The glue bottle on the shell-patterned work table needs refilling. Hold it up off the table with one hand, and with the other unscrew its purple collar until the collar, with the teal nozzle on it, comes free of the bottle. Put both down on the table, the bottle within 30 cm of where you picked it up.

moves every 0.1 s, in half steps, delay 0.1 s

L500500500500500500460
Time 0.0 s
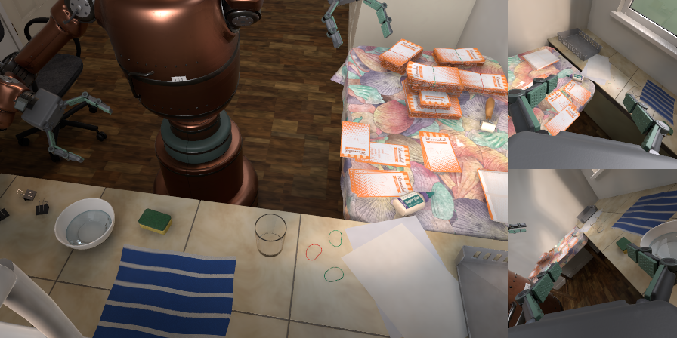C550 R396679431590529467457539419138e299696522 L571636469528556422407495462138e507556461

L501504496500498500460
L503508490500494500460
L509520476500486500460
L513532460502478501460
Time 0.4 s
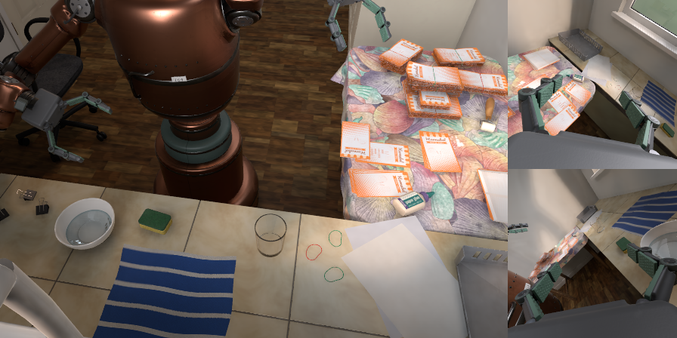C550 R396679431590529467457539419138e299696522 L571637468530556423408495460119e506556460

L518546443502468501465
L521556431502460501500
L523560423502456501500
L524562422504456501500e376586430
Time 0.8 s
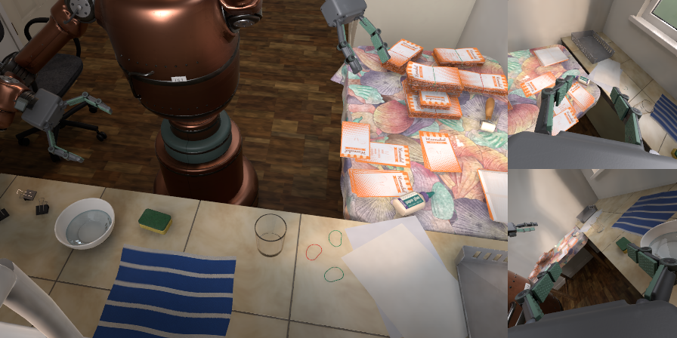C550 R396679431590529467457539419138e299696522 L575647456547557433420495440080e491569445

L524564422503456503500e369584447
L524564422501454502500e370588461
L524564422502454501500
L525564420502454501500
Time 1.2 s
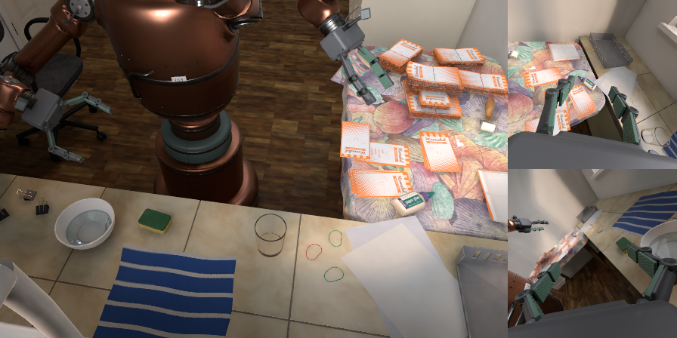C550 R396679431590529467457539419138e299696522 L580659442563559449440495420080e469585436

L525564420504454501500
L524564422504454501500
L522556427502458501500
L517546438502466501500
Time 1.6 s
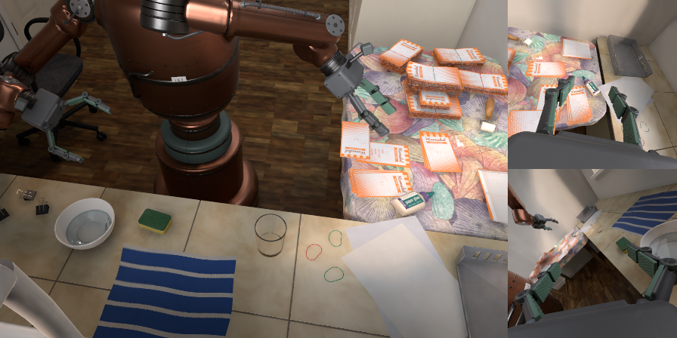C550 R396679431590529467457539419138e299696522 L584669430573560467462496408080e458594435

L516538449500472500500
L517534453500474500500
L516536449501474498500e656370544
L514534444500474500500e660400536
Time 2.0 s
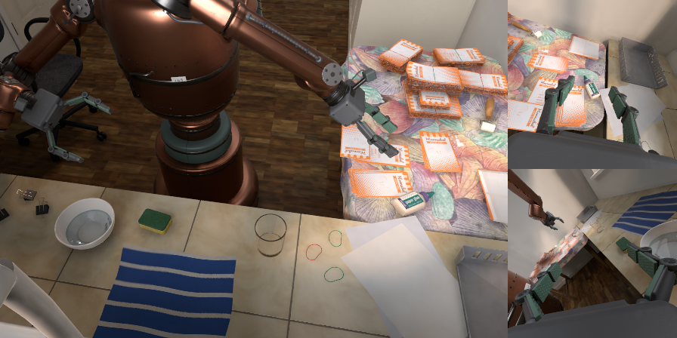C550 R396679431590528467457539419138e299696522 L586677420577561482480497402080e465585438

L515538448502472501500e622464509
R500500500 L517544447502466501500e581520477
L519554441502462501500e549562451
L522562442501458502500e529586440
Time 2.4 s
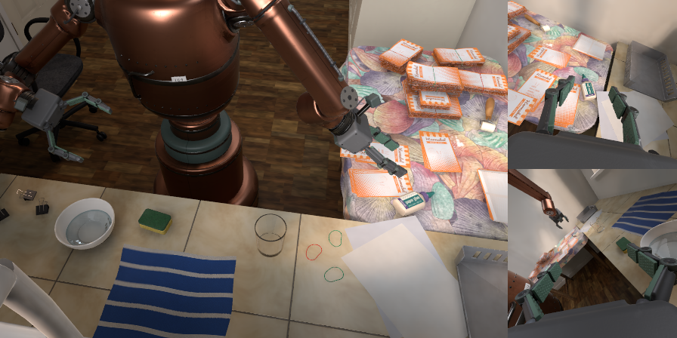C550 R396679431590529467457539419138e299696523 L589685408580560501502498400080e491577438

L525568449501458502500e522602436
L529580462501462502500e528614437
L533592478499466502500e533620443
L533590495499472502500e532604459
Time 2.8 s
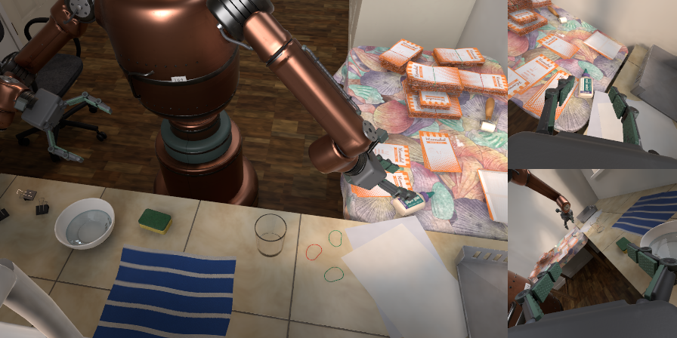C550 R396679431590529467457539419138e299696522 L594697401577561520525500403080e495592429

L528574504499478502500e529582471
L517544507498486501500e516552486
Re502500501 L509524507
L503506503498498499500
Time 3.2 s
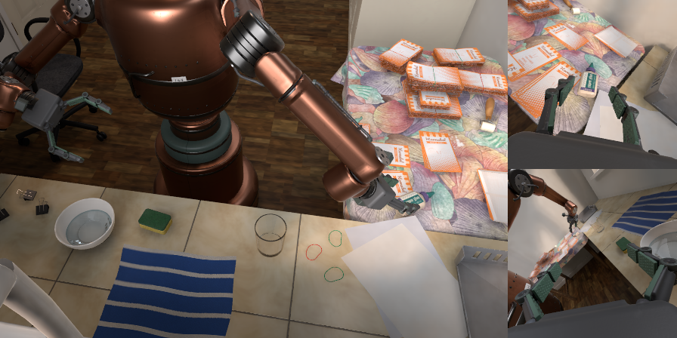C550 R396679430590529467457539419138e299696522 L598709401573561531538500408080e500609422

hold
L501498498
hold
hold
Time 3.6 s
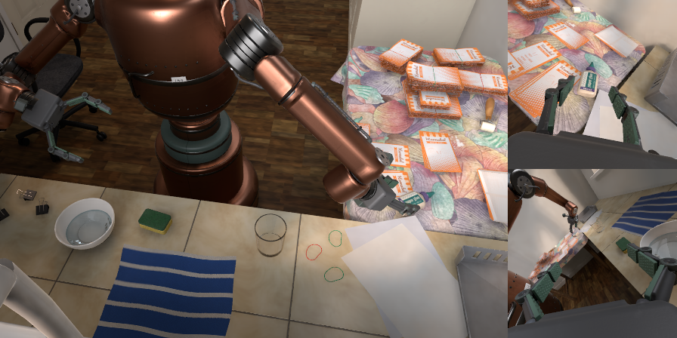C550 R396679431590529467457539419138e299696522 L598710401573562530539500408080e499610422

hold
hold
L503506503
L509514507e499516496
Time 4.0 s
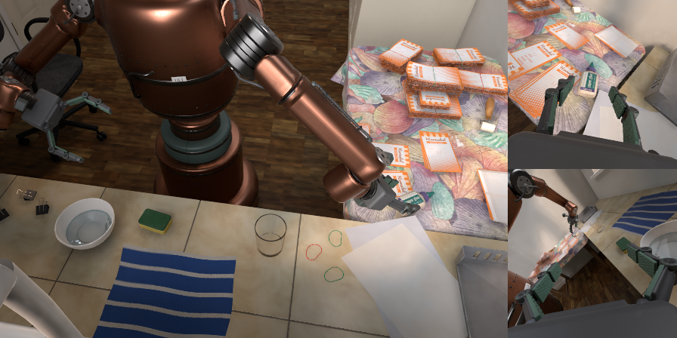C550 R396679431590529467457539419138e299696522 L598710401573562530539500408080e499610422

L515530513500498500500e498534491
L520540516500496500500e499546489
L522544517e499550489
L523542515500498500500e503550490
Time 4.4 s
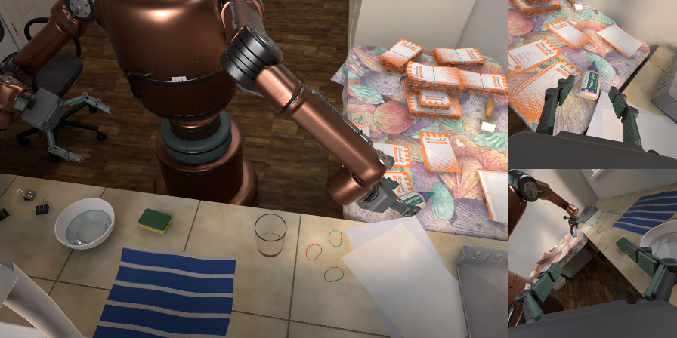C550 R396679431590529467457539419138e299696522 L601716403572561532540500408080e499615421

L521540512e500548492
L518538509e500544494
L514530508e497538495
L511524505e499528498
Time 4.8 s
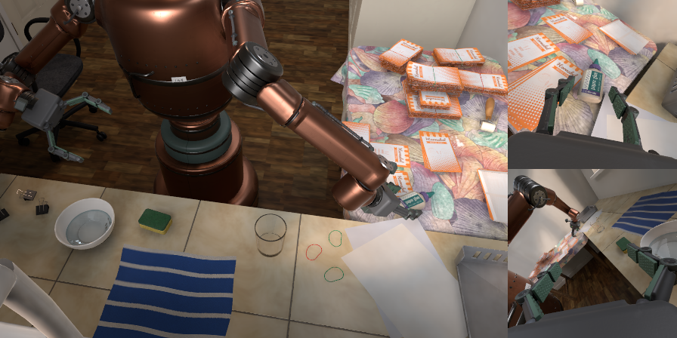C550 R396679431590529467457539419138e299696522 L605724406572561532541500409080e500626419

Le496516499
hold
hold
L499500502500500500473
